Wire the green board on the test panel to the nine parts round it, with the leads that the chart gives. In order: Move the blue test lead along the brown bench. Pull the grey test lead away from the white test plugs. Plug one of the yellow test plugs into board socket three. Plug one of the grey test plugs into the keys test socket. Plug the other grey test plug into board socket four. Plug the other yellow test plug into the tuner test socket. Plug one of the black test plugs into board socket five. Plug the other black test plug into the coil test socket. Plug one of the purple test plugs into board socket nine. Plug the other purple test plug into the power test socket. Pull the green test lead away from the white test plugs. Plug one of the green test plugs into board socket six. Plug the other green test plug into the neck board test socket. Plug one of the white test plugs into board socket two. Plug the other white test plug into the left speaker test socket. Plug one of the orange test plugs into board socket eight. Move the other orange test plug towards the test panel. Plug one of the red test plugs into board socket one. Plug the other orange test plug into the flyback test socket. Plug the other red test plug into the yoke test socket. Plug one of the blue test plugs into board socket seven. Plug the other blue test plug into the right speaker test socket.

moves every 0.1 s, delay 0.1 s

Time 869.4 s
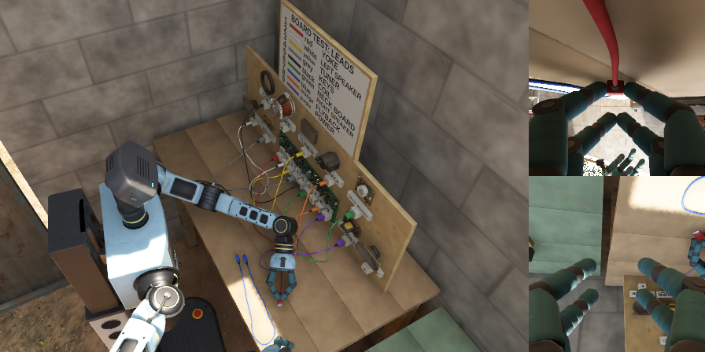C549 R514788343550578537441500581040t518472631i519528631m481528631r481472631e414737301 L509824406493556418600500491015t518514631i519483631m481493631r481507631e446800488

Lm500535471r500464470
Lt500474485m500535472r500465471
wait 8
L498499501
L497498501499499500500
L494496502
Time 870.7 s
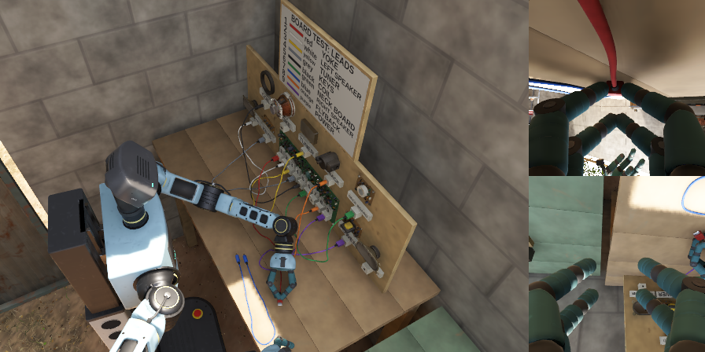C549 R514788343550578537441500581040t518472631i519528631m481528631r481472631e414737301 L509824406493556418600500491010t518511630i519485631m481495630r481505630e446800488

L490491502500498500500
L485487503500497500500
L480482505500495500500
L476479508500493500500
L473476512500491500500
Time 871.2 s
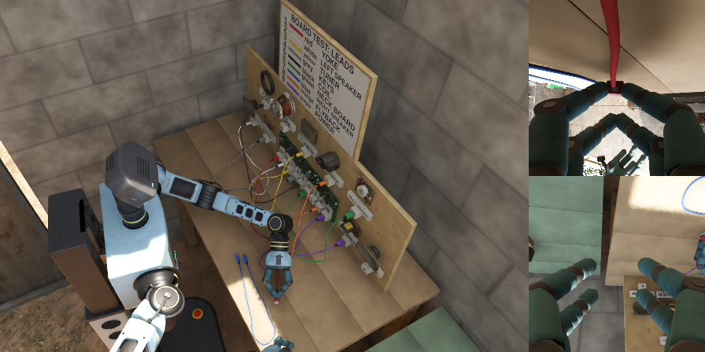C549 R514788343550578537441500581040t518472631i519528631m481528631r481472631e414737301 L506821407496556417600500494010t518511630i519485631m481495630r481505630e443802491

L471475515499489500500
L470475520499487500500
L469475522499486500500
L471477523499487500500
L474479521499488501500t501475486i499540471
